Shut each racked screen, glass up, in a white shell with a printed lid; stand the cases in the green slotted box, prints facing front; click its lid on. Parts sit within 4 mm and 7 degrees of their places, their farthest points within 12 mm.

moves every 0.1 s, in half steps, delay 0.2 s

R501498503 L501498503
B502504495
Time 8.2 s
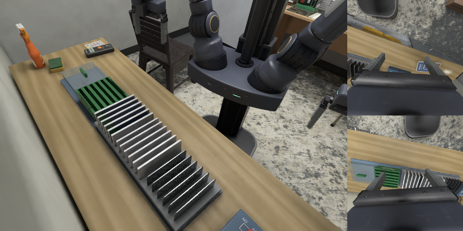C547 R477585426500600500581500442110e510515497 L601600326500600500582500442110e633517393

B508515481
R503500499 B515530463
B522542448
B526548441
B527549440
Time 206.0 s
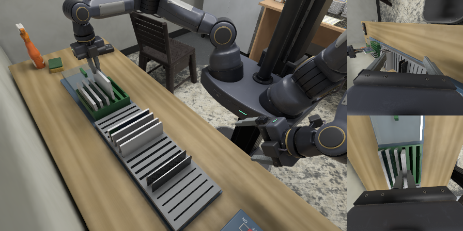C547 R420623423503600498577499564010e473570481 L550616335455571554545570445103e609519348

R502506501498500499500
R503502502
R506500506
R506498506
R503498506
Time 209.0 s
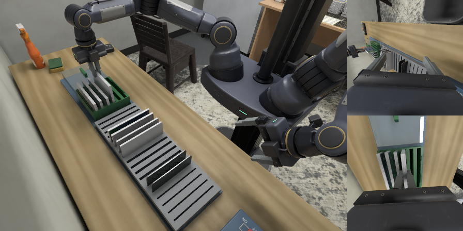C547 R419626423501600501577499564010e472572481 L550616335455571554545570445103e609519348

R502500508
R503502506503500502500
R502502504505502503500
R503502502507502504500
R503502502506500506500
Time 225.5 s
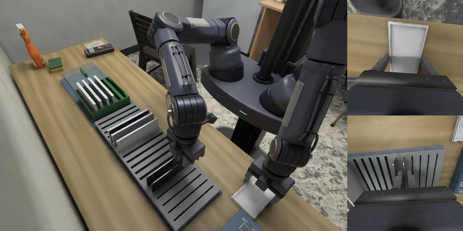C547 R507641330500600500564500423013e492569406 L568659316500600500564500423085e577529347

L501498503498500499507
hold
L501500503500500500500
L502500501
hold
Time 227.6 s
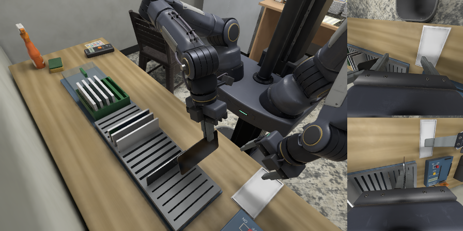C547 R527620339522594473560465428003e484558425 L557630327471589535557545432089e601519350

R576500536471500474500e476514546 L472452533527500522500
R574500535472500477500e482510540 L468470539523500520500
R565500532475498479500 L471490539517500514500
R548498525481498485500 L479506529
R529498514490500490500 L488510516
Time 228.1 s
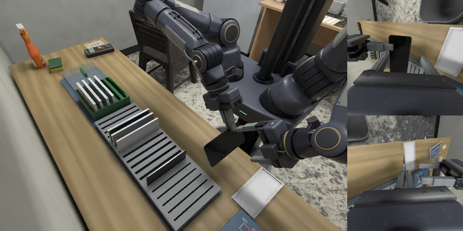C547 R547621348540577450549436441003e477561438 L550619335456573553546569444089e605519349

R512498507496500495500 L496506507
hold
hold
hold
hold
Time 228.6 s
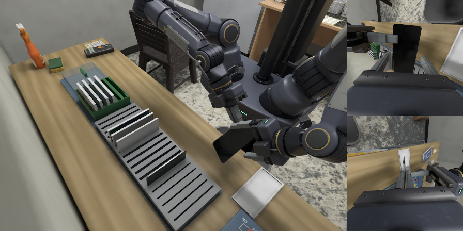C547 R552621351546571446545429446003e476561441 L548621338455571554545571446089e603519348

hold
R500500500
hold
R500500500
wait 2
L497506510
L493514517
L492518518
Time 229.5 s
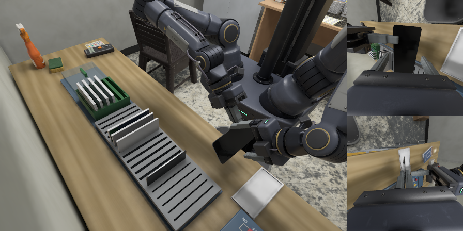C547 R551621351545571446545429446003e476562441 L548621338455571554545571446089e604519348

L491516516
L494510510
L496504507500500500478
hold
hold
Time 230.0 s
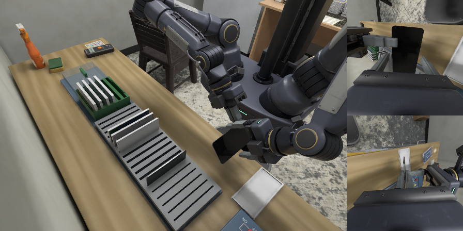C547 R551621351545571446545429446003e476562441 L545624341455571555545571446089e601520347

hold
hold
hold
hold
L502498501500500500494
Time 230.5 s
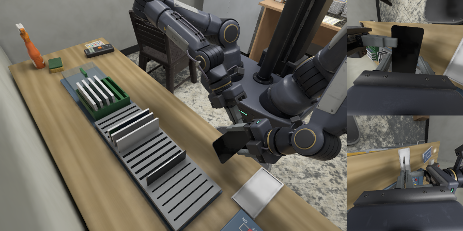C547 R551621350545571446545429446003e476561441 L545625341455571554545571446072e601520347

hold
hold
hold
R502500501500500500513
hold
L501498503
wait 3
R501496503 L503500499
R497490510 L507508495498500499500
R486482517 L515518486496500495500
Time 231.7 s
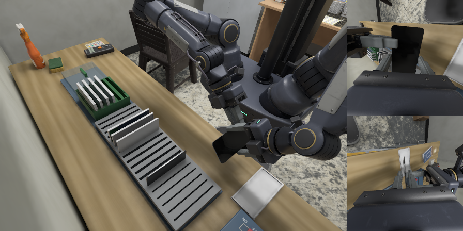C547 R551621350545571446545429446016e476562441 L545625341455571555545571446072e601520347

R464476528504500505500 L524532474486500488500
R439476534508500509500 L531542465476500482500
R416490535515500513500e488510553 L534548460469500478500e475500511
R401506529521500516500e489514540 L534546460470500476500
R390514527524500518500e494508531 L535548458469500473500
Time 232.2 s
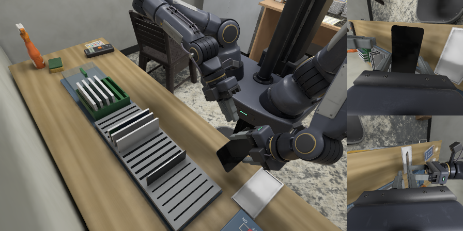C547 R544617355543574448547432444016e475561449 L550631336461579548550562440072e599521346

R392514528523500520500e499498522 L535546458470500476500
R392514528523500520500e502494517 L535544458470500476500
R392514528523500520500e503492511 L536544456468500475500
R389514529523500520500e503494502 L535544458468500475500
R392512528523500520500e504492498 L534540460470500476500
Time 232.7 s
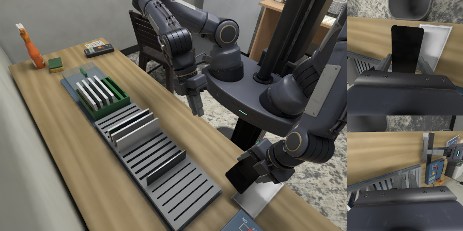C547 R517619362530588463556452432016e473562458 L559644325480595524561532427072e590522349

R392512528523500520500e505490491 L530532467477500480500
R392512528523502520500e503494486 L523522476483500486500
R392512528523502520500e501498482 L511510488491500492500
R395512527523500520500e501500478 L504504498
R403518525521500519500e499504477
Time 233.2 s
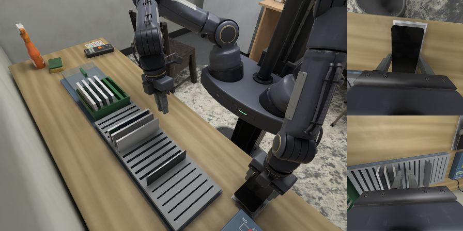C547 R488623370514597483562478425016e474560458 L566653315499600502564502423072e577527353

R421526522516500516500e497512477 L502498501
R448530514512500511500
R478526506
R497516501
hold
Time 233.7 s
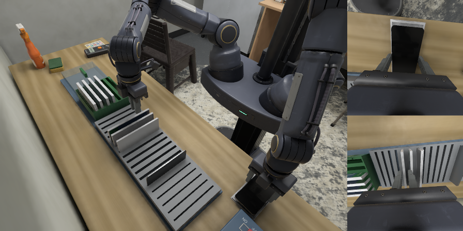C547 R465629375501600499564499423016e474562453 L567654315500600500564500423072e576527353

R502500501
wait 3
L502500501
R502496501 L503500499
hold
hold
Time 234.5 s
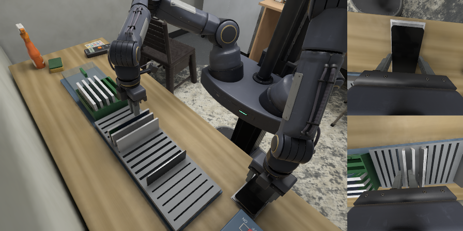C547 R464631375500600500564500423016e473563453 L567654315500600500564500423072e576527353

hold
R503510499 L506504506
R503520499 L508510509
R503528502 L507512508
R502528501 L502510504
R502526501 L502508501
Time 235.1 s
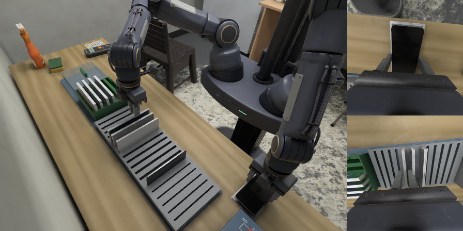C547 R464633375500600500564500423016e473563452 L568655316500600500564500423072e576528352

R502518501 L502508501
R502512501
R502506501 L502502501
R502502501
hold
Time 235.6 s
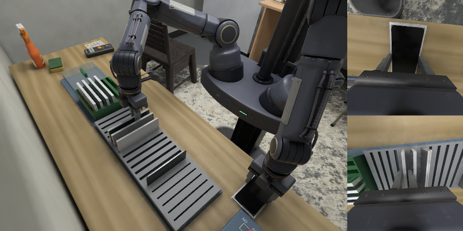C547 R465639375500600500564500423016e472566452 L568658316500600500564500423072e575529351

hold
hold
hold
R502498501500500500484 L502500501500500500510
L502500501500500500507
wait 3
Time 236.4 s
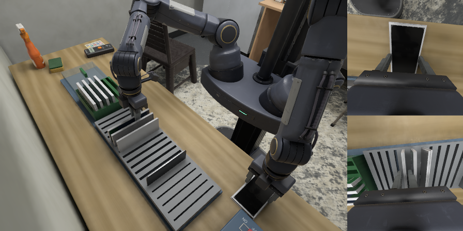C547 R465639375500600500564500423016e472566452 L568658316500600501564500423081e575529350

hold
hold
hold
R502496501 L502498501
R502486501 L502492501
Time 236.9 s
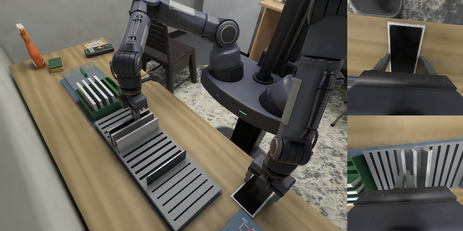C547 R465639375500600500564500423007e472566452 L568658316500600501564500423079e575529350

R502470501e502494501 L502484501499500502524
R502440501e507480504 L501468503
R501418503e512468502 L496456507504500505500
R506398501e518458501 L490448513511500509500
R518398496497500498500e518460501 L486448517517500514500
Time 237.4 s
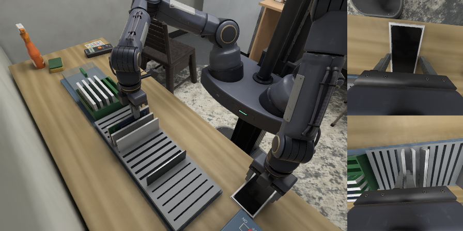C547 R465634375500600500564500423007e473564453 L568654316499600500564501423087e577527352

R553430484489500491500e513474505 L481450521521500516500
R589470473483500486500e504492509 L480454523522500517500
R609498466479500481500 L480456523522500517500
R613506463477500480500 L480456523521500519500
R615510464475500479500e492514507 L480456523523500520500
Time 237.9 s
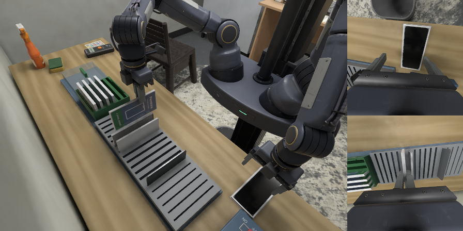C547 R474614372505600493564491423007e476556455 L563642320488598515563519424103e589521354

R614510466475500479500e489520503 L482456524523500520500
R614510466475500479500e490522497 L480454523522500517500
R614510466477500480500e492522491 L480454523522500517500
R614508466476500482500e492522482 L482454524521500519500
R615508464474500481500 L482454524521500519500
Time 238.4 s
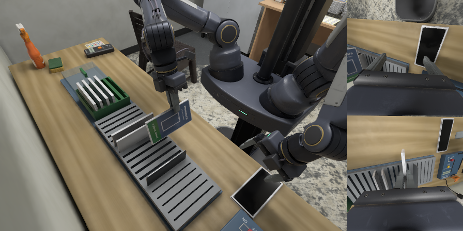C547 R503617363522594473560465428007e475559456 L558630326472590534557544431103e599518352

R614506466475500479500 L479456525522500517500
R608508467477500480500 L477464528522500517500
R606506468479500481500e500514459 L475480532517500514500
R595506471479498484500e503512458 L474498534512500511500
R568504481484498488500e504506468 L481510526
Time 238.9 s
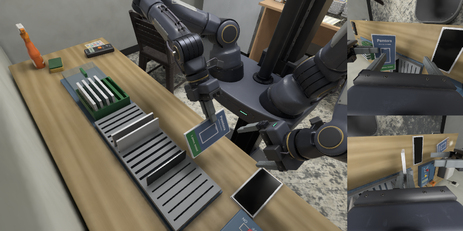C547 R532619354537581454551441438007e474562449 L552619332459576550549565442103e604518350

R544502488489500491500e505498480 L488512516
R521500496e501502489
hold
hold
hold
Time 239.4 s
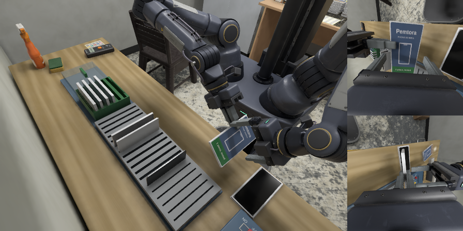C547 R548620349545571446545429445007e475563442 L548620337455571554545570445103e602519349

R502498501
L500500504502500501500
L498508512503500502500
L494516519505500503500
L491518520
L491516516
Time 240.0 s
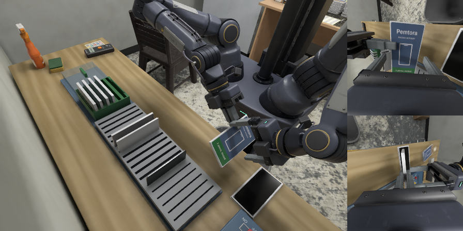C547 R548620349545571446545429446007e475563442 L547621339454570555545572446103e601519349

L494510510
L498504508500498500474
hold
L501500503500500500500
hold
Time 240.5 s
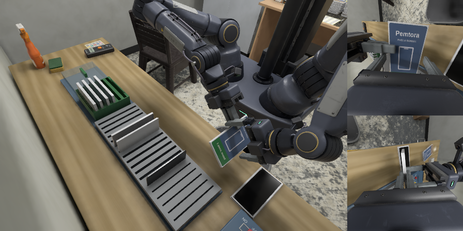C547 R548620349545571446545429446007e475563442 L546625342453569556545573448103e599521347

hold
L502498501
hold
hold
R501500503500500500513
hold
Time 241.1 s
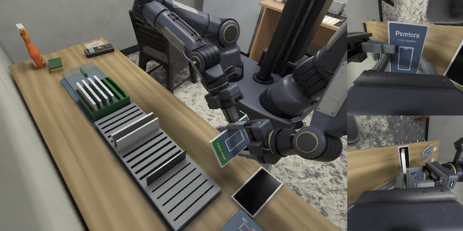C547 R548620349545571446545429446007e475563442 L546625342454569556544573448085e598521347

hold
hold
R501498503500500500505 L502500501
R497492505 L506508494498500499500
R493484512 L513518485493500496500
R486474520 L521532475484500488500
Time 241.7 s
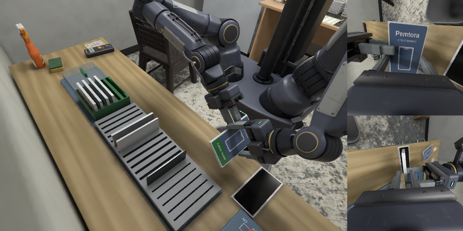C547 R548620349545571446545429445025e475563442 L546625342454569556544573448085e598521347

R481468526 L526542466477500480500e474502508
R483472522 L528546463472500477500
R488480516 L528546463468500475500
R497490510 L529546461468500475500
R500496504 L529544461469500473500
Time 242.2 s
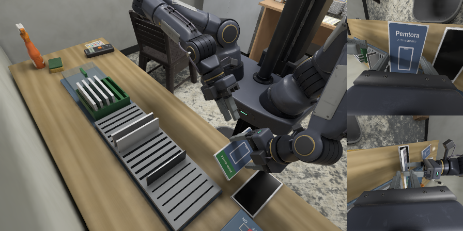C547 R544614353545571446545429446025e474562449 L551634334463581545552558438085e594522348

L530544460469500473500
L529542461468500475500
L529540461468500475500
L528538463470500476500e434522527
L523534467475500479500
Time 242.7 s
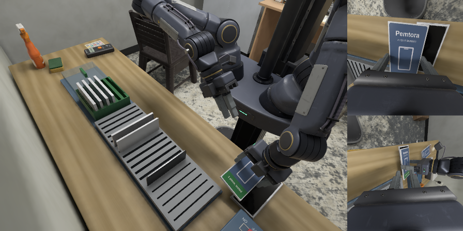C547 R544613354545571446545429445025e474562451 L558646324484597520562526426085e584523352

L518524476481500485500
L512512486489500491500
L506504497495500497500
L502500501
hold
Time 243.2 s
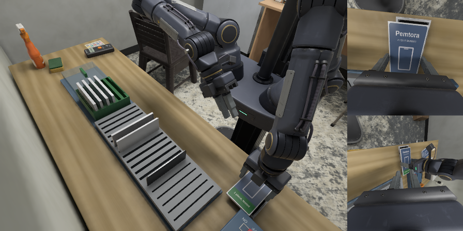C547 R544613354545571446545429445025e474562451 L563653317500600501564501423085e572528357

hold
L508502502499500497500
L514506503496500495500
L518510501495500493500
L516510500
L512508500499500497500
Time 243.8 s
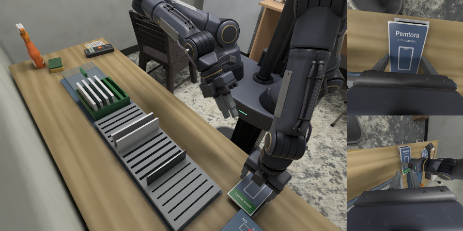C547 R544613354545571446545429445025e474562451 L564654317502600499564498423085e571528357

L506508501
L505504503
L506500506
L507500504496500502500
L503502502
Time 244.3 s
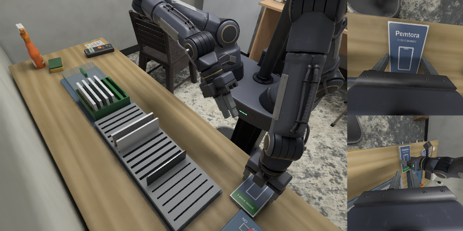C547 R544613354545571446545429446025e474562451 L567657317505600498564495423085e569530357

L504502500498500503500
L505500496
L504502498504500505500
L503504499508500507500
L502504501
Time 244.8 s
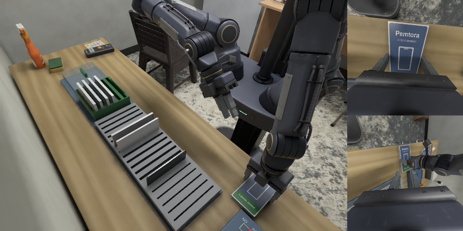C547 R544613354545571446545429446025e474562451 L568657317503600496564495423085e571529355

L502504501
hold
L500502500
hold
hold
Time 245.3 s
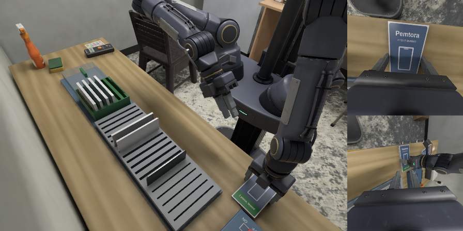C547 R544613354545571446545429446025e474562451 L568658316500600499564500423085e574529351

L502506501
L502510501
L502510501
hold
hold
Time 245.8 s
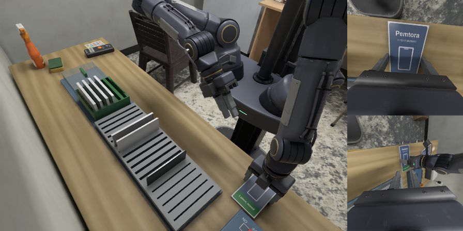C547 R544613354545571446545429446025e474562451 L568658316499600500564500423085e574530351

L502496501
L501482503500500500500
L493460512508500507500
R501498503499500502500 L482444524517500514500
R503498502 L473446531525500521500
L469454535528500523500e550482485
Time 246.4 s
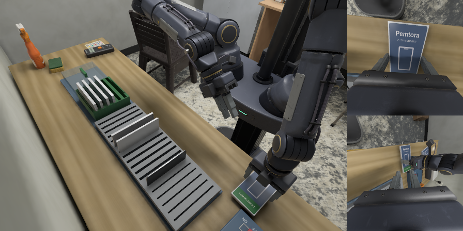C547 R544613354545571446545429446025e474562451 L567653318496600503564505423085e576527353

L467458539532500525500e546488480
L466458540532500525500e541494480
L466458540531500527500e537498480
L466456540531500527500
L467456539531500527500
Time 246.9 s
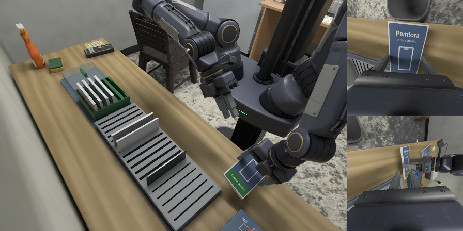C547 R544613354545571446545429446025e474561451 L558642327476593529560537429085e589522350

L467454539532500525500
L466452540528500523500
L462448543523500520500
L470456536514500512500
L483470525507502504500
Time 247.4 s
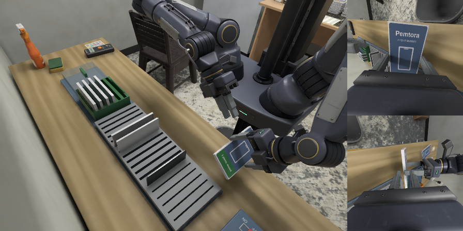C547 R544613354545571446545429446025e474561451 L549630337457575551548566443085e596522346

L492482514
hold
hold
hold
R505508496
R510518490502502501500
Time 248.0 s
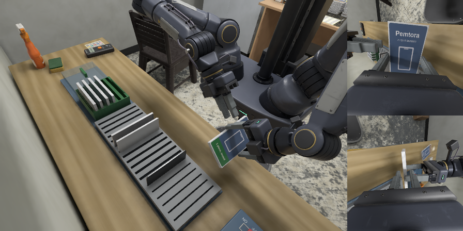C547 R544613354545571446545429446025e474561451 L545625341455571555545571446085e599520348

R516526484
R517526482e504506465
R515520486
R510514490
R508508493
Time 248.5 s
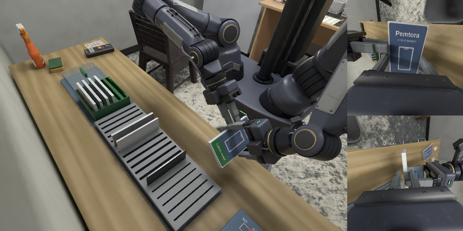C547 R547618351544571446545430445025e475561445 L545625341455571555545570446085e599520348

R504504498500500500482
hold
hold
hold
R502500501
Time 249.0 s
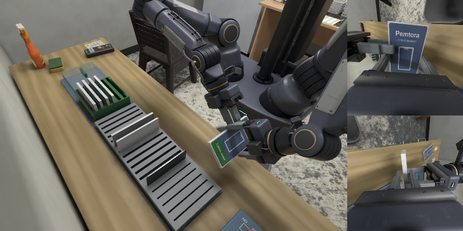C547 R548620349544571446545430445025e475562442 L545625341455571555545570446085e599520348

hold
hold
hold
L502498501500500500518
hold
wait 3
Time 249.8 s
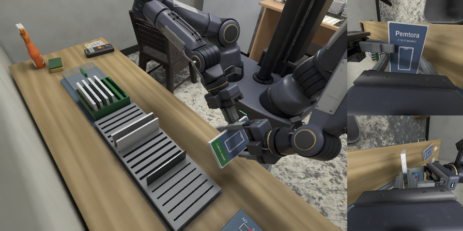C547 R548620349544571446545430445010e475562442 L545625341455571554545570445085e599520348

hold
R501498503 L502498501
R495504509 L504492498
R485510519499498502500 L510484490
R461510533501488507500 L518472480
R440504544500478512500e473546560 L524464474
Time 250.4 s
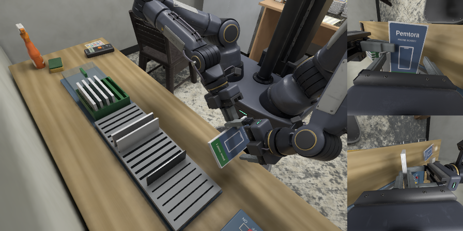C547 R548621350544572446545430445010e475562442 L546624341455571554545571446103e599520348

R425496554500472516500e474556566 L521466480
R419490557501468519500 L514476487
R416488558503466520500 L507488495
R414490559503466520500 L504496498
R414490559503466520500e497518549
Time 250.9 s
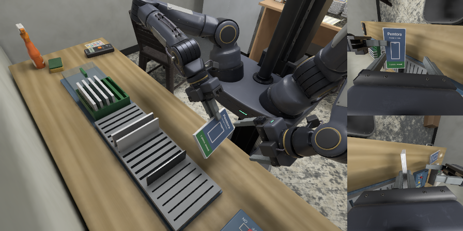C547 R532621361546577455562436454010e470572457 L550617335455571554546570445103e605518349

R415490557503466520500e499514543
R414488559503466520500e502508538
R411488560502466522500e504500534
R412488558503466520500e504500530
R413488556503466520500e504498525
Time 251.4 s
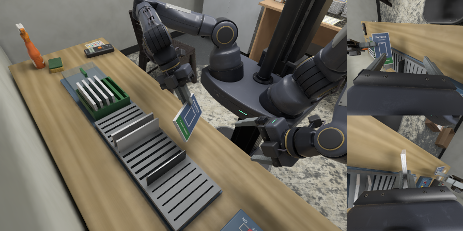C547 R509619376543585470583449476010e469576470 L550617335455571554545570446103e605518349

R413490556503466520500e506492522
R412490558502466522500e506492522
R409488559502466522500e507490520
R410486557502468522500e506492517
R410488557502468522500e507488516
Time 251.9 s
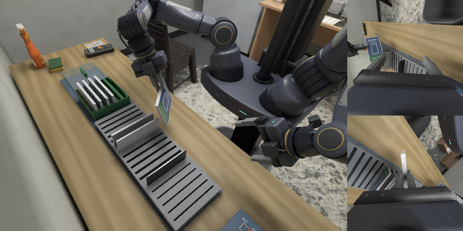C547 R486617390535592483594465502010e470575477 L550617335455571554546570446103e605518349

R410488557503466520500e513470517
R411488555503466520500e519452515
R408486556503466523500e520452514
R411488555502468522500
R408490556503466520500e512478511
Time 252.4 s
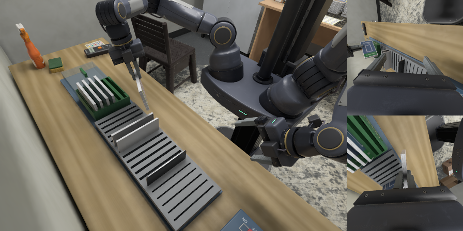C547 R463614405522597493593481530010e474569482 L550617335455571554545570445103e605519349

R405494558503468520500e511480509
R406498557501470519500
R414504554501476514500
R424510549500482512500
R443510535500488509500
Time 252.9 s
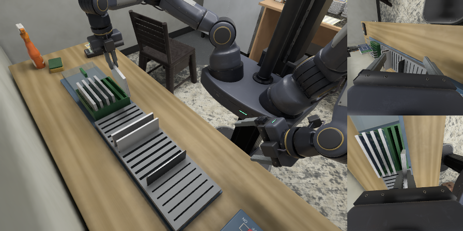C547 R438612419506600499583495556010e477563486 L550617335455571554546570446103e605519349

R468506521501492505500
R485500510
hold
hold
hold
